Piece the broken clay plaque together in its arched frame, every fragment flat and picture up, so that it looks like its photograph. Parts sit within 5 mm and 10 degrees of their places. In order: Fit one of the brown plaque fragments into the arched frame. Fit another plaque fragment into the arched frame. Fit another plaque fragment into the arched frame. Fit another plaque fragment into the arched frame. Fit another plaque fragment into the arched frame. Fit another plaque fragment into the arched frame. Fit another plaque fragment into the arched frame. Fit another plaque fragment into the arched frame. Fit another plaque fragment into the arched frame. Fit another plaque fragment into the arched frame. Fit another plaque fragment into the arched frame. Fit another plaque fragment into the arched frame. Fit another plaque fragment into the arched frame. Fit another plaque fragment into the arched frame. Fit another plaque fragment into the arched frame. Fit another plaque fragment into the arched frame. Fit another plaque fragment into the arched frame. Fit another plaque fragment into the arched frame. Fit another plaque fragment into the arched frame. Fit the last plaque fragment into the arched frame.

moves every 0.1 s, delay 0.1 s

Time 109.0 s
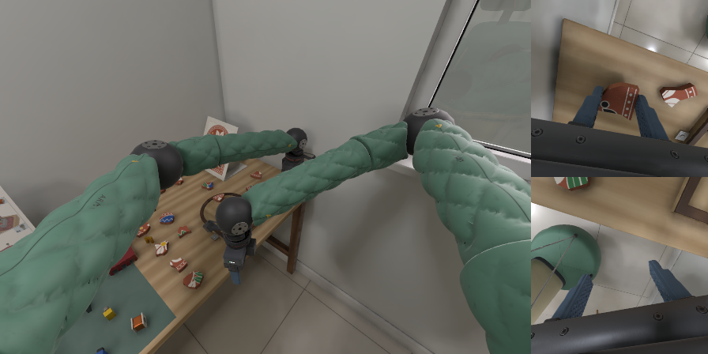C538 R482649336500600500517500599081e597559369 L528653437500600500445500416046e435571353

L484487490500474500500
L482495488500469500500
L480498487500466500500
L480498487500465500500
L480498486499464500500
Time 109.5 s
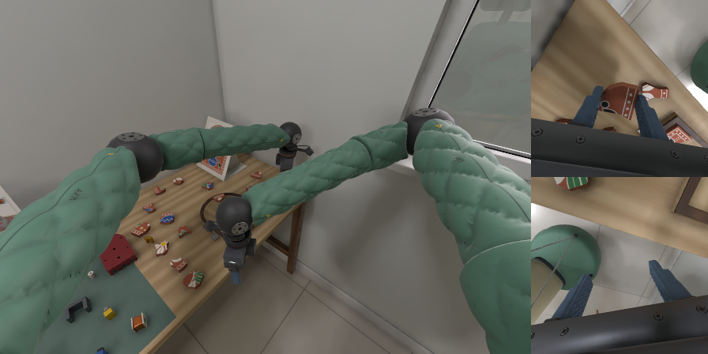C538 R482649336500600500517500599081e597559369 L520647432500600501489501401046e423567353

L480498486499464500500
L480498486500465500500
L480498486500465500500
L480498487500465500500
L480498487500464500500
